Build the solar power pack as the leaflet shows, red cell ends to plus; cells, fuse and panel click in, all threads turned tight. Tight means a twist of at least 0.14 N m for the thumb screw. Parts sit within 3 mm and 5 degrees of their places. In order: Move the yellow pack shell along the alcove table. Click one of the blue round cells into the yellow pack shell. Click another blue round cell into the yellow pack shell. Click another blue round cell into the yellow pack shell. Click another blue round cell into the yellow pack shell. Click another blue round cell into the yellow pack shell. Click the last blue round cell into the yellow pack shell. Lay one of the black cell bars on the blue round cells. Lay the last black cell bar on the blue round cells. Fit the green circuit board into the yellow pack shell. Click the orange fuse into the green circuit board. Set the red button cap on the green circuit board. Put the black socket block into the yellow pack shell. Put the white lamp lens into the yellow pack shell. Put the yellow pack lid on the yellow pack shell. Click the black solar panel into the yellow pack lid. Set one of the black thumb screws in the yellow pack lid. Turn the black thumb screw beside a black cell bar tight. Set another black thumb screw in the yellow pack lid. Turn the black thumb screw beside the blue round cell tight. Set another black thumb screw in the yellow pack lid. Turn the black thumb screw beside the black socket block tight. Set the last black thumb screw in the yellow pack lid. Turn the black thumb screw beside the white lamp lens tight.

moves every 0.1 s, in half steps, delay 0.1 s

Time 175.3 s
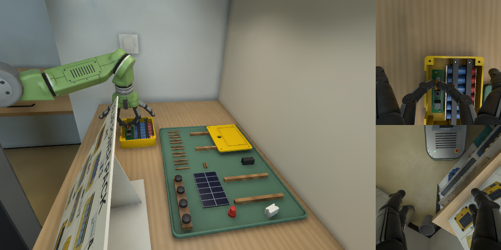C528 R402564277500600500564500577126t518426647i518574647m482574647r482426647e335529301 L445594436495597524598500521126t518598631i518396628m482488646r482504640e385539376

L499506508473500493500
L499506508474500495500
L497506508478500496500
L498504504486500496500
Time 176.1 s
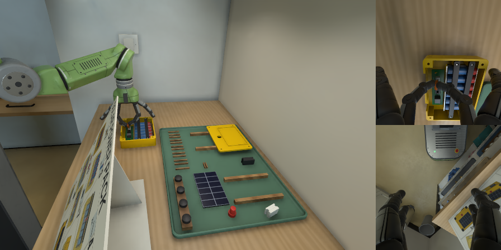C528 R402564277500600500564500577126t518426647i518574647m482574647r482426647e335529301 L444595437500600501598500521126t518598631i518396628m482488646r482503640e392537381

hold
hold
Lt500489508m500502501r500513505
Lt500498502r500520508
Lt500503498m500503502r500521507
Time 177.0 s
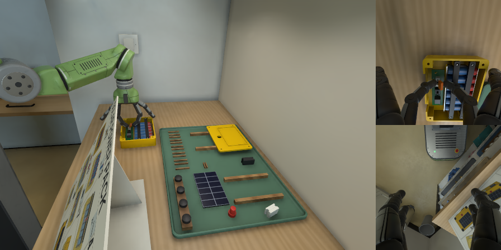C528 R402564277500600500564500577126t518426647i518574647m482574647r482426647e335529301 L444596437500600501598500521126t518599631i518396628m482490647r482518646e392538381

Lt500503498r500491498
Lt500500499r500497501
Lt500499500r500502503
Lt500498501r500504504
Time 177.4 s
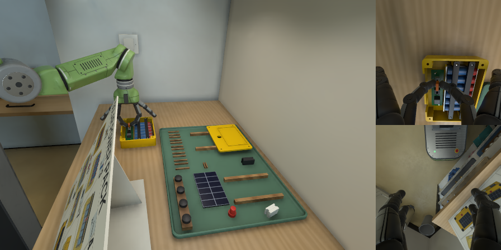C528 R402564277500600500564500577126t518426647i518574647m482574647r482426647e335529301 L445596437500600501598500521126t518603629i518396628m482488647r482509644e392538381

Lt500497502r500502502
Lt500498501
Lt500501500
Lt500501499r500499500
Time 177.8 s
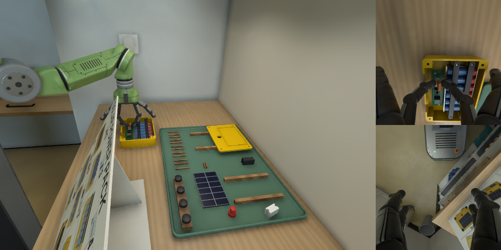C528 R402564277500600500564500577126t518426647i518574647m482574647r482426647e335529301 L445596437500600501598500521126t518599631i518396628m482488647r482513647e392538381

L496496500t500499500
L494494497t500499500
L496492498t500499501
L498494498
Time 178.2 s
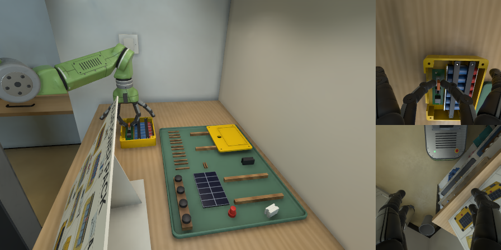C528 R402564277500600500564500577126t518426647i518574647m482574647r482426647e335529301 L444595437500600501598500521126t518599631i518396628m482488647r482512647e391537380

hold
Lt500501499
Lt500502498
L498498500t500503498
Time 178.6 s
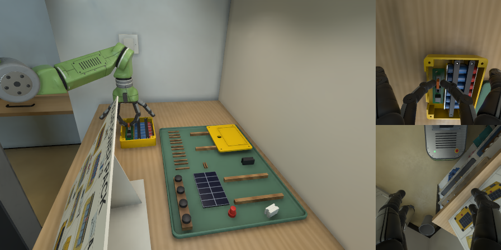C528 R402564277500600500564500577126t518426647i518574647m482574647r482426647e335529301 L444595437500600501598500521126t518600631i518396628m482488647r482512647e391537380

hold
Lt500502499
hold
Lt500486511m500505499r500494499
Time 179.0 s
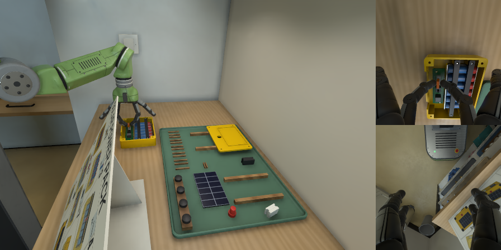C528 R402564277500600500564500577126t518426647i518574647m482574647r482426647e335529301 L444594437500600501598500521126t518603629i518396628m482488647r482512647e391537380

Lt500493506m500515492r500485492
Lt500501499
Lm500519490r500481490
Lm500519490r500481490
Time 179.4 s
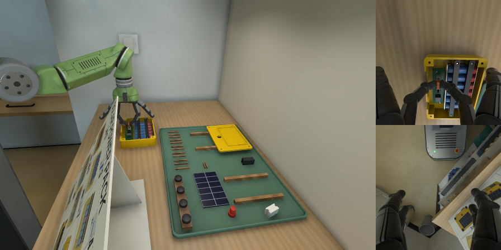C528 R402564277500600500564500577126t518426647i518574647m482574647r482426647e335529301 L444594437500600501598500521126t518598633i518396628m482492645r482509645e391537380

Lt500502498m500519490r500481490
Lt500501499
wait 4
L500502500
hold
L498504500
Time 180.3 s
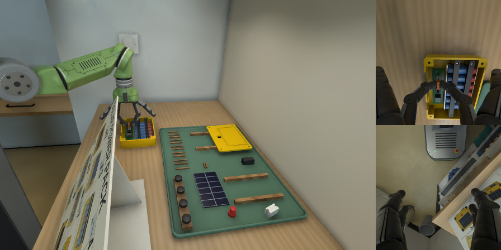C528 R402564277500600500564500577126t518426647i518574647m482574647r482426647e335529301 L444595437500600501598500521126t518602629i518396628m482492645r482508645e391537380

L498504500
L498506500
L498506500
L498508500
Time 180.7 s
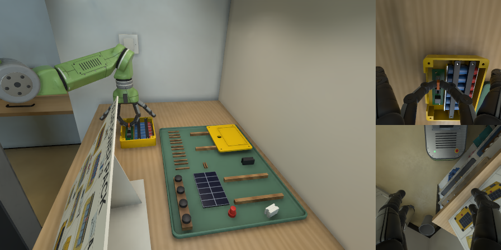C528 R402564277500600500564500577126t518426647i518574647m482574647r482426647e335529301 L444596437500600501598500521126t518602629i518396628m482492645r482508645e391538380

hold
hold
hold
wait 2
L498510500
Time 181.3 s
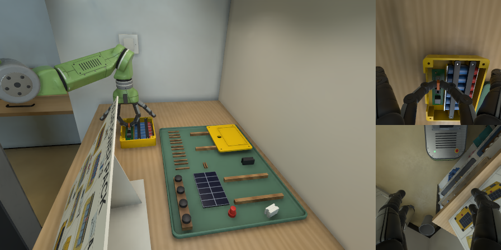C528 R402564277500600500564500577126t518426647i518574647m482574647r482426647e335529301 L444596437500600501598499521126t518602629i518396628m482492644r482508645e391538380

L498512500
L498514500
L498516500
L498518500
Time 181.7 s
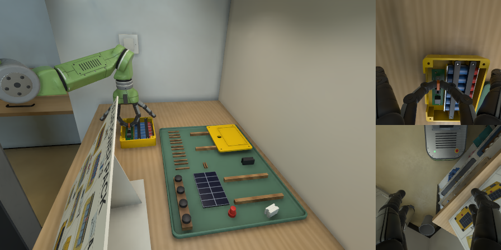C528 R402564277500600500564500577126t518426647i518574647m482574647r482426647e335529301 L444596437501600501598499521126t518602629i518396628m482492644r482508644e391538380

L498518502
L498518502
hold
hold
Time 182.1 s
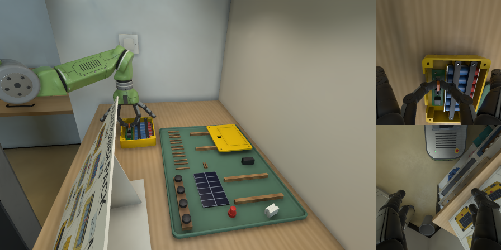C528 R402564276500600500564500577126t518426647i518574647m482574647r482426647e335529301 L444597437501600501598499521126t518602629i518396628m482492643r482508644e392538381

hold
L498512502
L498508502
L498504502
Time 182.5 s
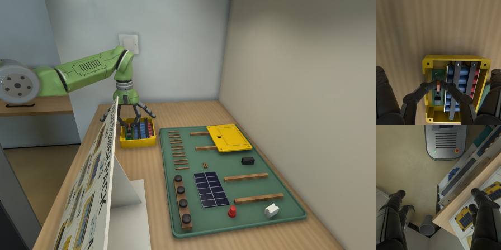C528 R402564276500600500564500577126t518426647i518574647m482574647r482426647e335529301 L444597437501600501598499521126t518602629i518396628m482493643r482508644e392538381

L498502500
L498500500
hold
hold
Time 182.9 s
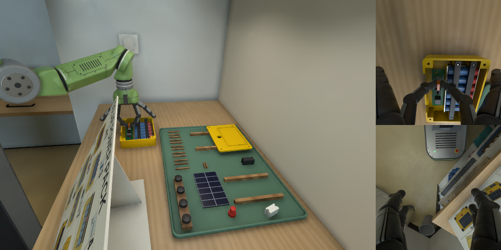C528 R402564277500600500564500577126t518426647i518574647m482574647r482426647e335529301 L444596437500600501598500521126t518602629i518396628m482492644r482509644e391538380

hold
hold
hold
hold
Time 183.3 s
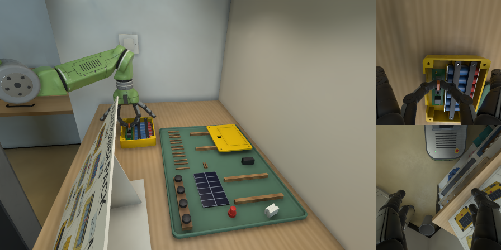C528 R402564277500600500564500577126t518426647i518574647m482574647r482426647e335529301 L444596437500600501598500521126t518602629i518396628m482492644r482509644e391538380

L498502500496500500500
L498502500492500499500
L498504500488500499500
L498504500484500496500
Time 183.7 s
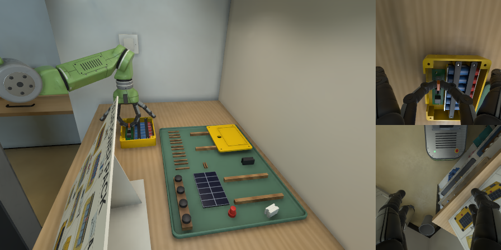C528 R402564277500600500564500577126t518426647i518574647m482574647r482426647e335529301 L444596437500600499598500521126t518602629i518396628m482492644r482509645e392538381

L498504502482500496500
L498504502484500496500
L498504502486500496500
L498504502490500497500
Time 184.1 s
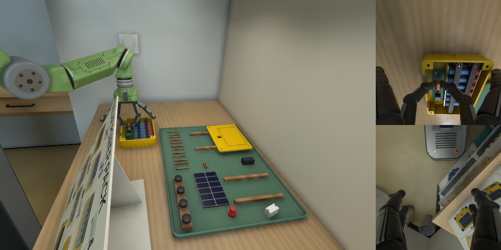C528 R402564277500600500564500577126t518426647i518574647m482574647r482426647e335529301 L444597437503599486598500521126t518602629i518396628m482492644r482509645e395537385

hold
hold
hold
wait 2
Lt500491507m500495500r500506500
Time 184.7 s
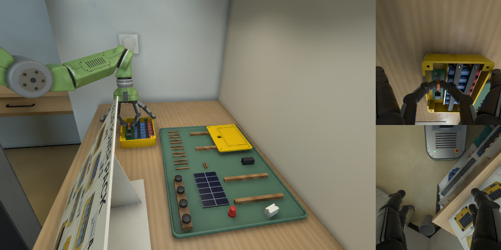C528 R402564277500600500564500577126t518426647i518574647m482574647r482426647e335529301 L444597437504598483598499521126t518602629i518396628m482492644r482509644e396537386

Lt500499501m500492500r500509500
Lm500489499r500511499
Lt500498502m500493500r500506500
Lt500495504m500501500r500498500
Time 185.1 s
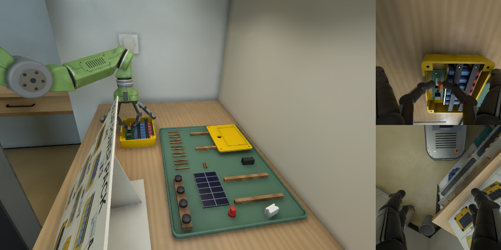C528 R402564277500600500564500577126t518426647i518574647m482574647r482426647e335529301 L444597437505598483598499521126t518602629i518396628m482486643r482516644e395537386

Lt500492507m500505501r500493502
Lt500491507m500506500r500491501
Lt500490508m500504500r500496500
Lt500492506r500500499
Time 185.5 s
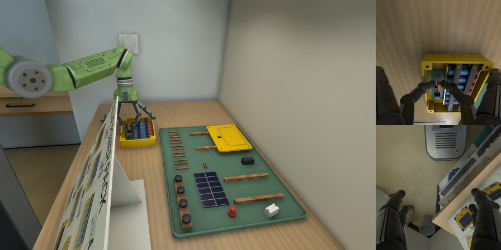C528 R402564277500600500564500577126t518426647i518574647m482574647r482426647e335529301 L445597437505598483598499521126t518600631i518396628m482488644r482510645e395537386

Lt500494504
Lt500497502
Lt500499501
hold
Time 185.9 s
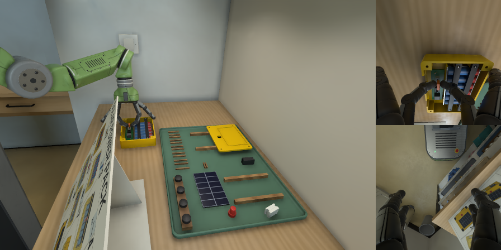C528 R402564277500600500564500577126t518426647i518574647m482574647r482426647e335529301 L445597437505598483598499521126t518600631i518396628m482489644r482511644e395537386

Lt500497503
L498500500500500502500
L498496498508500505500t500497502
L496494496515500506500t501501499
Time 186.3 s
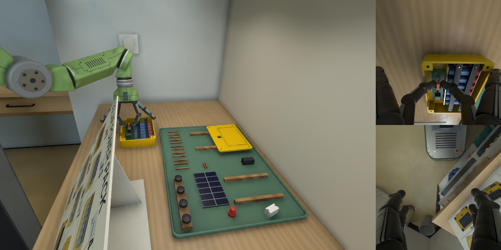C528 R402564277500600500564500577126t518426647i518574647m482574647r482426647e335529301 L444597437504599484598499521126t518601631i518396628m482489644r482511644e395537386

L497490494521500506500t501505495
L499488494523500507500t501505494
L501486494523500507500t500501498m500500501r500500501
L499490494519500506500t499496503m500500502
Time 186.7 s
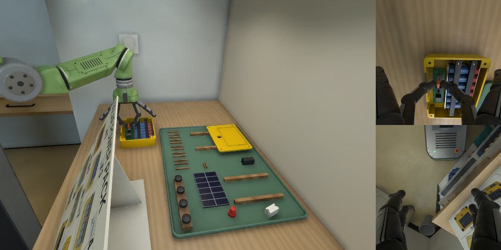C528 R402564277500600500564500577126t518426647i518574647m482574647r482426647e335529301 L444595436500600499598500521126t519605626i518396628m482489644r482511644e392537381

L498494498512500503500t499493505r500500502
Lm500500502
hold
hold
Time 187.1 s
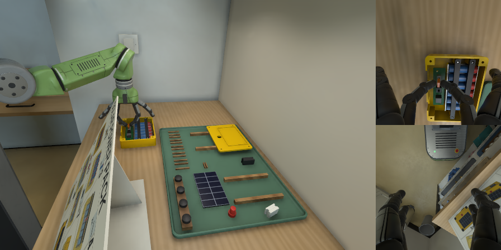C528 R402564277500600500564500577126t518426647i518574647m482574647r482426647e335529301 L444594436497600507598501521126t518598631i518396628m482489646r482512646e390537379

hold
L500498496510500503500
L499496494522500504500
L499496492530500505500
L499496492530500505500
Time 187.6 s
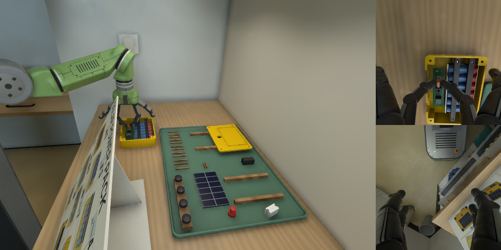C528 R402564277500600500564500577126t518426647i518574647m482574647r482426647e335529301 L444594436496599514598501521126t518598631i518396628m482489647r482512646e388538377

L499494494528502505500
L498496496524502505500
L500498498518500504500
L500500498510500501500
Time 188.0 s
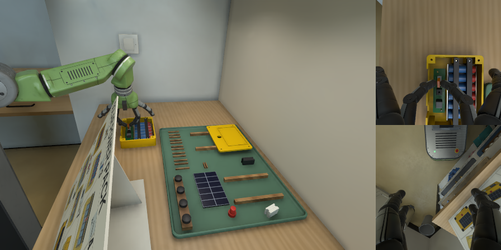C528 R402564277500600500564500577126t518426647i518574647m482574647r482426647e335529301 L444593435492595532598501521126t518598631i518396628m482489647r482512646e383539375

L498500498504500500500
hold
hold
hold
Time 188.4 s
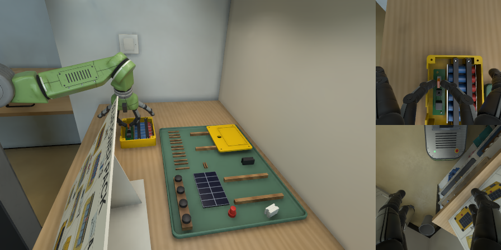C528 R402564277500600500564500577126t518426647i518574647m482574647r482426647e335529301 L444593435491592538598501521126t518598631i518396628m482489647r482512646e382539375

hold
hold
L500498500
hold
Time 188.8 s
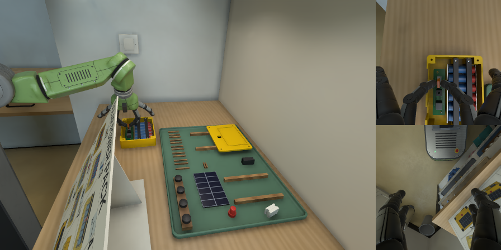C528 R402564277500600500564500577126t518426647i518574647m482574647r482426647e335529301 L444593435491592538598501521126t518598631i518396628m482489647r482512646e382539375

hold
hold
Lt500498503m500515492r500484492
Lt500501500
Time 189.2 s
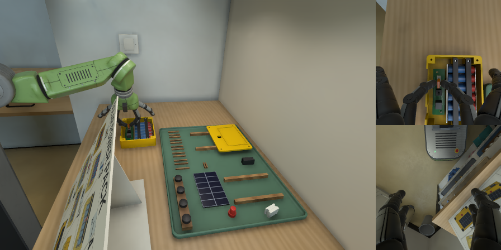C528 R402564277500600500564500577126t518426647i518574647m482574647r482426647e335529301 L444593435491592538598501521126t518598631i518396628m482489646r482511646e382539375

Lm500517491r500482491
Lm500519490r500481490
Lt500503498
hold
Lt500503498r500481490
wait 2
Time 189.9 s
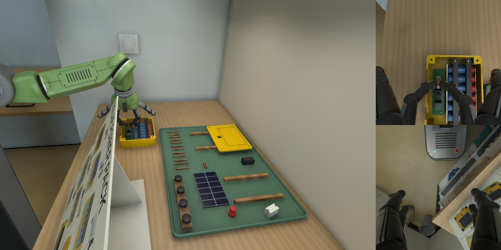C528 R402564277500600500564500577126t518426647i518574647m482574647r482426647e335529301 L444593435491592538598501521126t518602629i518396628m482492645r482509645e382539375

L498500504486500498500
L497502508472500495500
L497502510467500492500
L499502510467500492500
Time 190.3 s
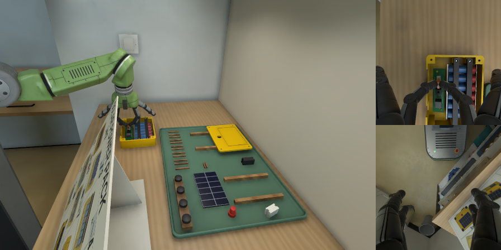C528 R402564277500600500564500577126t518426647i518574647m482574647r482426647e335529301 L444593435493596526598501521126t518603629i518396628m482492645r482509645e384539375

L497504510467498492500
L497504510469498492500
L497504510471500493500
L497506508473500493500
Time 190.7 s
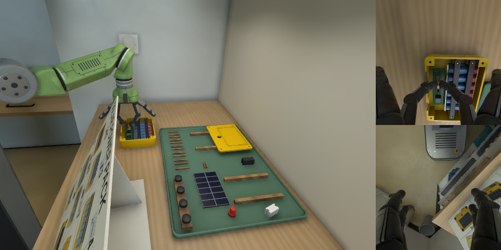C528 R402564277500600500564500577126t518426647i518574647m482574647r482426647e335529301 L444594437499600502598501521126t518603629i518396628m482492645r482508645e391538380

L497508506476500495500
L498508504484500498500
L498506502492500499500
hold
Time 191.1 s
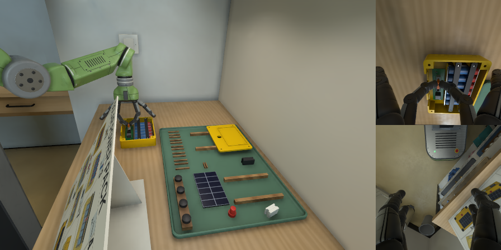C528 R402564277500600500564500577126t518426647i518574647m482574647r482426647e335529301 L444595437502599487598501521126t518603629i518396628m482492644r482508644e395536385

hold
hold
hold
L498508500
L498510500
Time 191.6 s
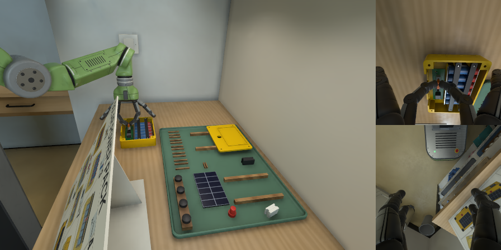C528 R402564277500600500564500577126t518426647i518574647m482574647r482426647e335529301 L444595438502599487598501521126t518603629i518396628m482492644r482508644e395536385

L498510500
L496512498
L496514498
L498514498
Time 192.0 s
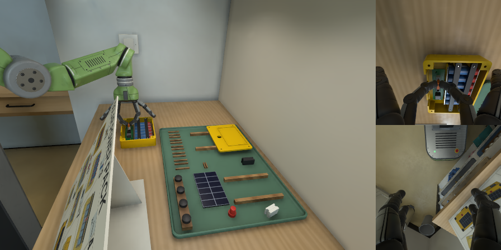C528 R402564277500600500564500577126t518426647i518574647m482574647r482426647e335529301 L444596438502599487598500521126t518603629i518396628m482492644r482508644e395537386

L498514500
hold
hold
hold
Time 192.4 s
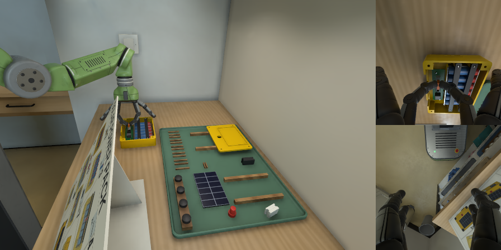C528 R402564277500600500564500577126t518426647i518574647m482574647r482426647e335529301 L444596438503599487598500521126t518603629i518396628m482492644r482508644e395537386

L496516498
L496518498
hold
L498520500
hold
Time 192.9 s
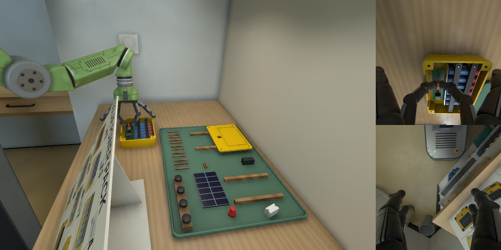C528 R402564276500600500564500577126t518426647i518574647m482574647r482426647e335529301 L444596437503599487598500521126t518603629i518396628m482492643r482508643e395537386

hold
Lt500497503
Lt500493506
Lt500489509
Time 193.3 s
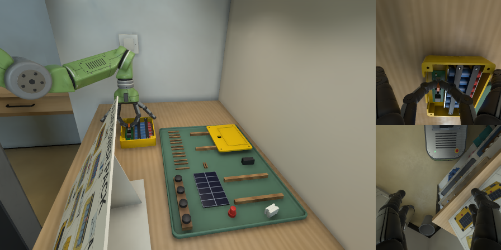C528 R402564277500600500564500577126t518426647i518574647m482574647r482426647e335529301 L444598437502599487598501521126t518603628i518396628m482492644r482508644e395537385

Lt500487510
Lt500486511
L494504499
L494502497
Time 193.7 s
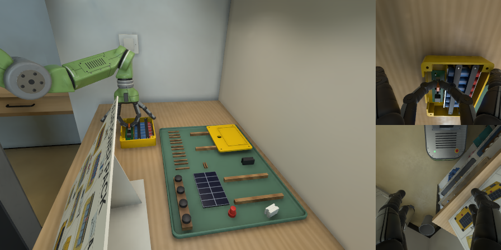C528 R402564277500600500564500577126t518426647i518574647m482574647r482426647e335529301 L444598438503599487598500521126t518601631i518396628m482492644r482508644e395537385

hold
L494504497
hold
hold
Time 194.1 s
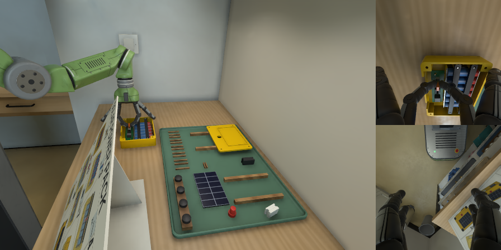C528 R402564277500600500564500577126t518426647i518574647m482574647r482426647e335529301 L445597438503599487598500521126t518599632i518396628m482491645r482508644e395537385

Lt500506494m500495500r500506500
Lt500509491m500489500r500510500
Lt500507492m500488500r500513501
Lt500501498m500491502r500509502
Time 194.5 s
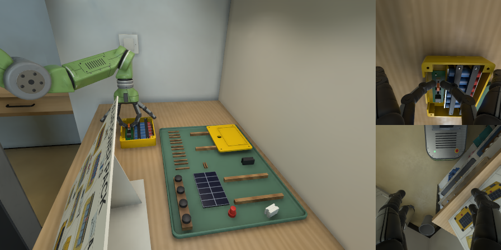C528 R402564277500600500564500577126t518426647i518574647m482574647r482426647e335529301 L444598437502599487598500521126t518604628i518396628m482488644r482511644e395537385

Lt500499501m500501501r500507504
Lm500505501r500503504
Lt500499501m500506500r500499503
Lt500499501r500498503
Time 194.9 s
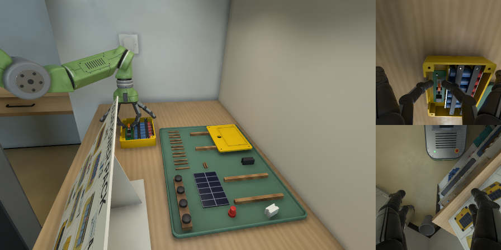C528 R402564277500600500564500577126t518426647i518574647m482574647r482426647e335529301 L444598437502599487598501521126t518606626i518396628m482484646r482514645e395537385

Lr500498502
Lm500501500
Lr500502500
Lr500504498
L498500500r500509498
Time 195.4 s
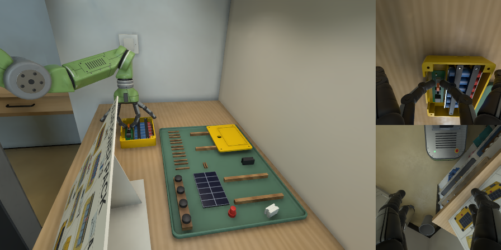C528 R402564277500600500564500577126t518426647i518574647m482574647r482426647e335529301 L444598437502599487598501521126t518605627i518396628m482486646r482510647e395537385

L500494500504500500500r500509498
L500488498510500501500r500510498
L500484496516500502500r500506500
L501482492520500504500t500499501r500498502
